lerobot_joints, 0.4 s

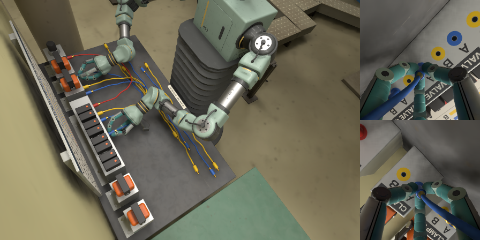R joints 56 41 -91 102 8 -82 16, 639 -237 52, 93 -12 -34, 2 96 -29, 10, tips 0 -12 146, 11 6 146, -11 7 146. L joints 59 23 -95 97 18 -99 23, 637 107 51, 93 14 -34, -3 96 29, 9, tips 0 12 146, 9 -6 145, -12 -8 146. Torso joints 416. Base. Camera 725 537 962, -36 -33 -87, -83 53 15
{"right_j1.pos": 56.2, "right_j2.pos": 41.3, "right_j3.pos": -90.7, "right_j4.pos": 102.0, "right_j5.pos": 8.2, "right_j6.pos": -81.5, "right_j7.pos": 15.7, "right_grip.pos": 7, "right_thumb_x.pos": 0.0, "right_thumb_y.pos": -12.2, "right_thumb_z.pos": 145.6, "right_index_x.pos": 11.3, "right_index_y.pos": 6.5, "right_index_z.pos": 145.5, "right_middle_x.pos": -11.2, "right_middle_y.pos": 6.8, "right_middle_z.pos": 146.0, "left_j1.pos": 58.9, "left_j2.pos": 23.1, "left_j3.pos": -94.9, "left_j4.pos": 96.7, "left_j5.pos": 18.4, "left_j6.pos": -99.4, "left_j7.pos": 23.3, "left_grip.pos": 6, "left_thumb_x.pos": 0.0, "left_thumb_y.pos": 11.8, "left_thumb_z.pos": 145.8, "left_index_x.pos": 9.5, "left_index_y.pos": -5.6, "left_index_z.pos": 145.4, "left_middle_x.pos": -12.1, "left_middle_y.pos": -8.1, "left_middle_z.pos": 146.1, "t1.pos": 415.8, "forward.pos": 0.0, "left.pos": 0.0, "turn_left.pos": 0.0}

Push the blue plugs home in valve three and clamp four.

{"right_j1.pos": 57.4, "right_j2.pos": 39.6, "right_j3.pos": -90.9, "right_j4.pos": 97.4, "right_j5.pos": 7.9, "right_j6.pos": -78.0, "right_j7.pos": 14.8, "right_grip.pos": 11, "right_thumb_x.pos": 0.0, "right_thumb_y.pos": 9.8, "right_thumb_z.pos": 132.6, "right_index_x.pos": -15.7, "right_index_y.pos": -9.5, "right_index_z.pos": 124.5, "right_middle_x.pos": 17.8, "right_middle_y.pos": -10.2, "right_middle_z.pos": 124.0, "left_j1.pos": 60.3, "left_j2.pos": 22.0, "left_j3.pos": -95.5, "left_j4.pos": 92.0, "left_j5.pos": 17.9, "left_j6.pos": -94.8, "left_j7.pos": 22.2, "left_grip.pos": 12, "left_thumb_x.pos": 0.0, "left_thumb_y.pos": -11.1, "left_thumb_z.pos": 131.9, "left_index_x.pos": -16.4, "left_index_y.pos": 10.3, "left_index_z.pos": 124.6, "left_middle_x.pos": 16.7, "left_middle_y.pos": 10.8, "left_middle_z.pos": 124.2, "t1.pos": 415.8, "forward.pos": -0.2, "left.pos": 0.0, "turn_left.pos": 0.0}
